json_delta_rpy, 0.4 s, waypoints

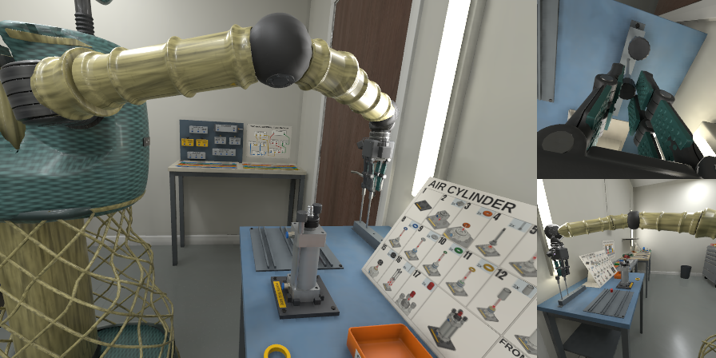R 946 -128 195, 1 0 -100, 100 -1 1, 17. Base. Camera 471 -862 376, 16 96 -22, 99 -15 6

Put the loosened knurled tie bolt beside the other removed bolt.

{"arm": {"position": {"x": -1.1, "y": -0.1, "z": -1.4}, "rotation": {"roll": 0.2, "pitch": 0.7, "yaw": 0.0}, "grip": 0.30}}
